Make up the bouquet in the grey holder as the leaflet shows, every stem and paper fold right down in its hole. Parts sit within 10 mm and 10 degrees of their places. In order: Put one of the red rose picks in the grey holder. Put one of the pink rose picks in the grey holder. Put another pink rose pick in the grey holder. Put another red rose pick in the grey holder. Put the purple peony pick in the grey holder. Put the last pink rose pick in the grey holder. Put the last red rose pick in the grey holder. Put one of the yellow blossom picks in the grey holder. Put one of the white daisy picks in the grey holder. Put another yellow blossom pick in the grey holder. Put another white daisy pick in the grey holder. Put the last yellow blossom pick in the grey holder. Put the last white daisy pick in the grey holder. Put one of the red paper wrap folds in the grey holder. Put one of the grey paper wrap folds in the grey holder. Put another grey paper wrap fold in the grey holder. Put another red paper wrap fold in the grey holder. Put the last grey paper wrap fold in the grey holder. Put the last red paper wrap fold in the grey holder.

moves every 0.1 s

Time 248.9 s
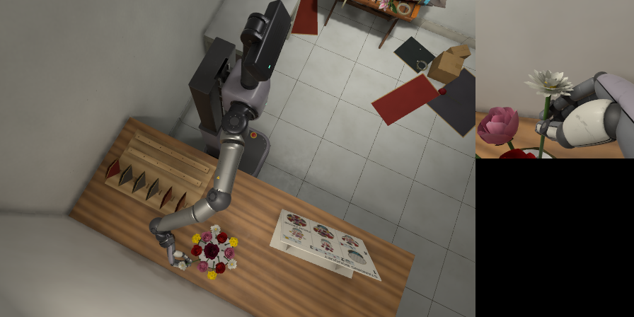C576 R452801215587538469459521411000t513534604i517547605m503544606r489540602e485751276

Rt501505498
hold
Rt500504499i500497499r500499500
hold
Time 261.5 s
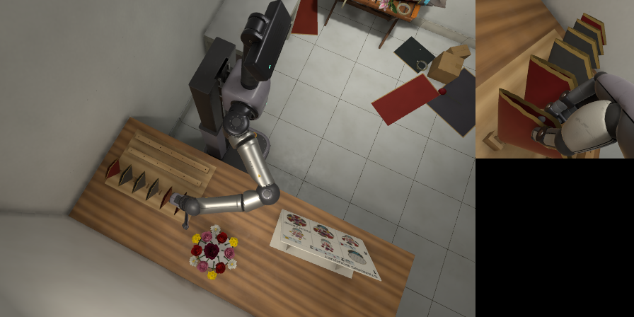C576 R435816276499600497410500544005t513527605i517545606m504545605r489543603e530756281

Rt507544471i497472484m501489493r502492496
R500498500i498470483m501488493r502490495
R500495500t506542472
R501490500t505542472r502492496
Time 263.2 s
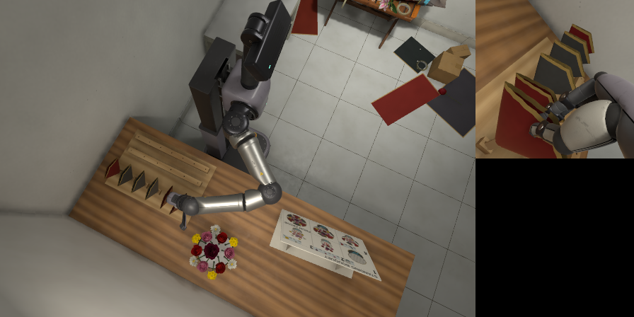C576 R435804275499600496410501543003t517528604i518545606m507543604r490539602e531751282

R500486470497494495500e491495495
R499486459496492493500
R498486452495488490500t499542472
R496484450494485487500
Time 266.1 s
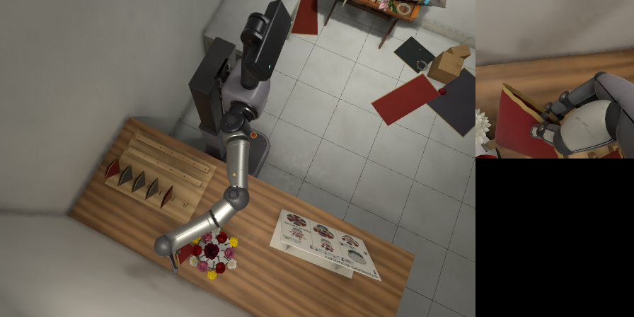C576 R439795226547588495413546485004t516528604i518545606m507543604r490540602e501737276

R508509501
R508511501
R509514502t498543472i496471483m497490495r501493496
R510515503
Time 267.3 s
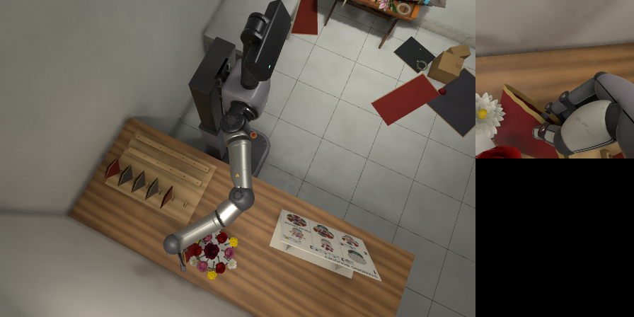C576 R445803226547588494413546485004t514528604i518545606m503544605r491542602e505739275

Rm501495498r500493496
Rt500535481i497476488m501496498r501494497
Rt498513496i499492497m500498499r500498499
R500499501t500499500i500501500m499500500r500501500
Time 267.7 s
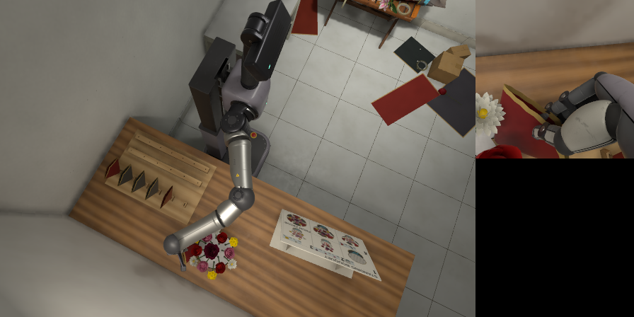C576 R445803226547588494413546485005t514528604i518546607m503544605r490542602e505739275

R500498501t500498500i500502500m499502500r500503500
R500496501t499497500i500503500m499503500r501504500
R498492501t499497499i500504499m500505499r501505500
R495487502t499490499i500516499m500512500r500512500
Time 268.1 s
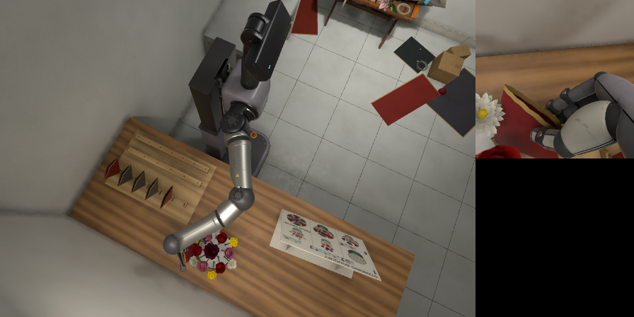C576 R444803226548588495413546485011t514525605i518549606m502547605r491546602e505739275

R489479503t499490500i500514499m500514500r499517501
R485473503t499493500i500510499m501512500r499514500
R481472506501501501500t500498500m501506500
R477477511501502502500
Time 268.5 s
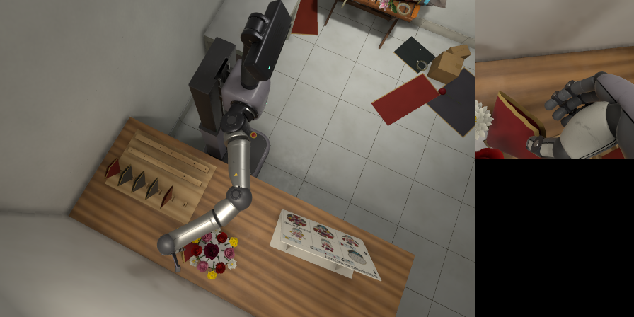C576 R440796227547588495413546485033t513516604i518562605m503561605r490561602e502737276

R473487521502504504500
R470496532504505506500e494506499
R466503544506508510500
R464507553507510513500
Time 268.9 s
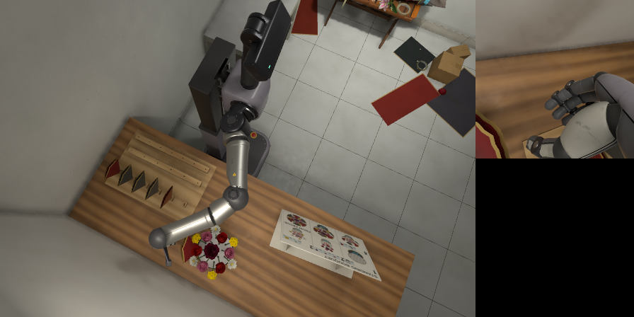C576 R431793235542591496409541491033t513517604i518562605m503561605r490562602e500738275

R464509557508512515500
R465509558509514517500
R466508558509516518500
R466508558508517518500
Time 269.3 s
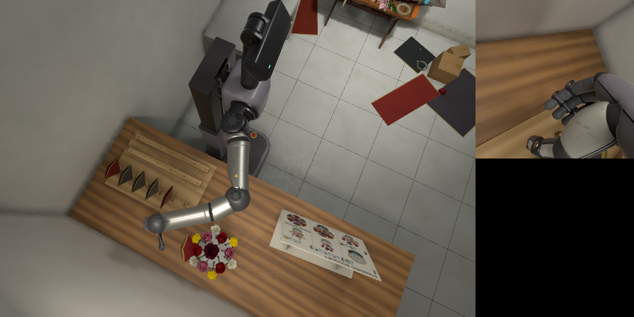C576 R418797253525597499404525508033t513517604i518562605m503561605r490562602e502741275

R465508559506518518500
R464508561504518516500
R462508563501517513500
R461507564499516511500e474510500
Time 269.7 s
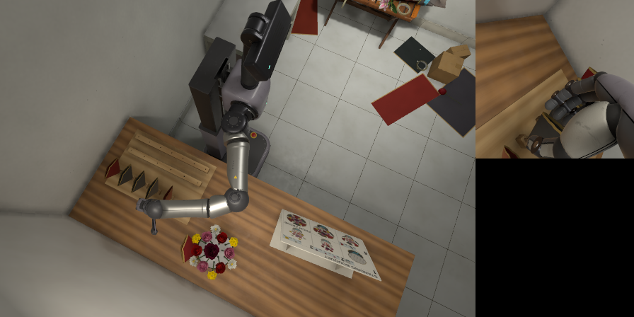C576 R406799272508600500404507528033t513517604i518562605m503561605r490562602e500744275

R460508563498514508500
R459507561498511506500
R462507556498509504500
R466509548499506503500
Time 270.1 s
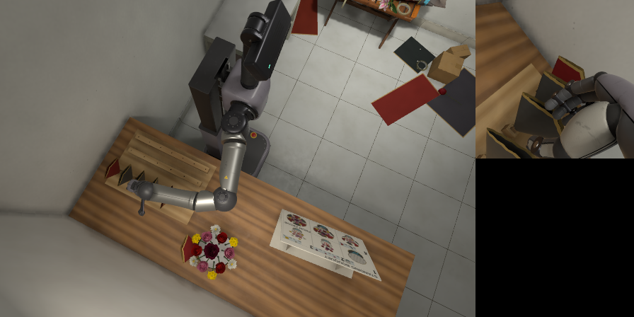C576 R393802291501600498408502540033t513517604i518562605m503561605r490562602e488746275

R475515535499504502500
R484522523500503501500
R492528512
R497531505
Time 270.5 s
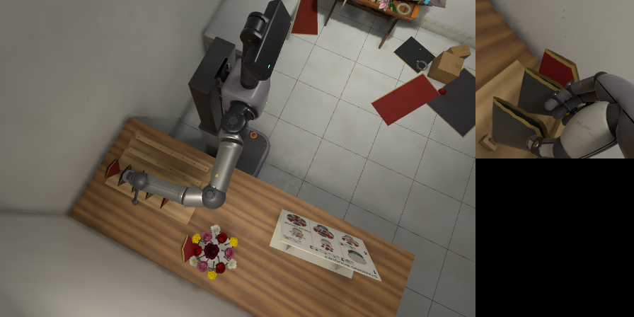C576 R386808300499600497410501544033t513517604i518562605m503561605r490562602e480748277

R500527501
R501521500
R501513500
hold
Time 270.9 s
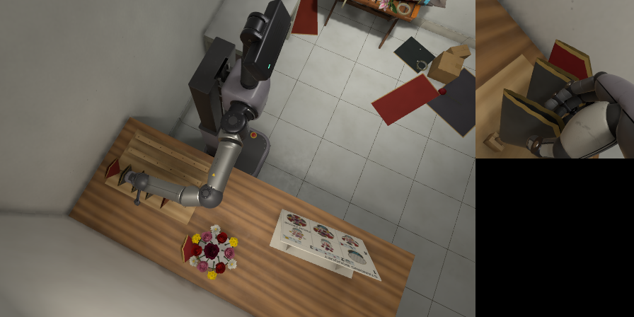C576 R385816300499600497410501544033t513517604i518562605m503561605r490562602e477749278

hold
hold
hold
R502497501t500504500i499497500m500496500r500496500
R502495501i499496500m500495500r500495500
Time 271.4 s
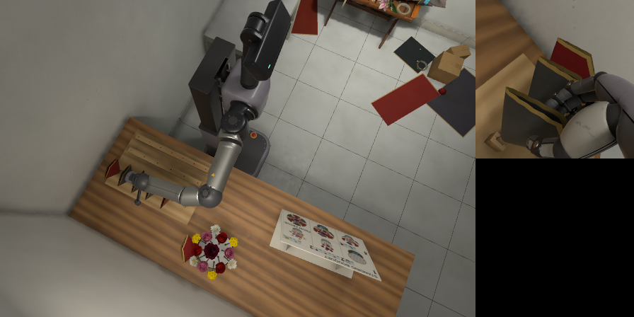C576 R385817300499600497410501544032t513517604i518562605m503561605r490562602e477749278

R502494501t500504500i500496500
Rt500503500i500496500m500495500r500495500
Rt500503500i500496500m500495500r500495500
Rt500503500i500496500m500495500r500495500
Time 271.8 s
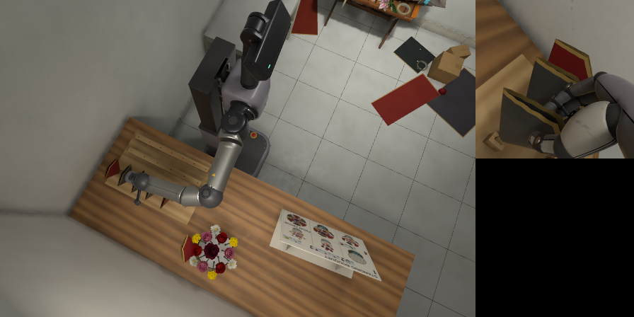C576 R386816300499600497410500544022t513521604i518557605m503555605r490555602e477748278

Rt500503500i500496500m500495500r500495500
Rt499503500i500496500m500495500r500495500
Rt499503500i500496500m500495500r500495500
Rt500503500i500496500m500495500r500495500
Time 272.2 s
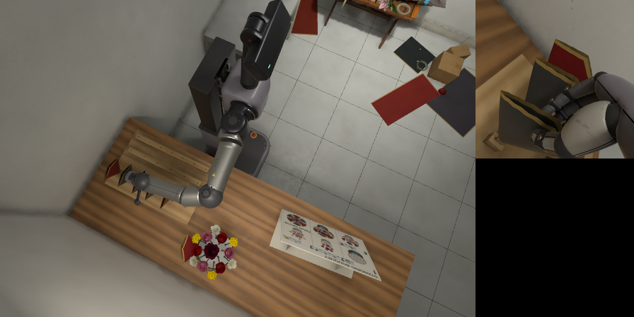C576 R386815300499600497410500544013t513525604i518552605m503549605r490549602e477748278

Rt500504500i500495500m500495500r500495500
Rt500504500i500495500m500495500r500495500
R502495500t500499500i500495500m500500499r500496500
R502490500i500495500
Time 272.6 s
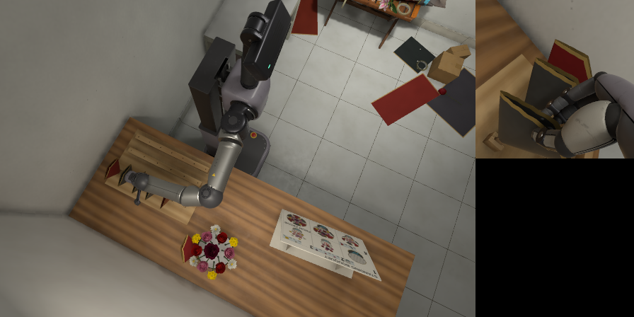C576 R386815300499600497410501544008t512525605i518547606m503546606r490544603e478748278

R502483500t501510497i500496498m500496498
R501477501t503528489i499488494m501491497r500496498
R501474501t506542477i498480488m501486494r501494497
R501474501t506543473i498476486m501486492r501493497
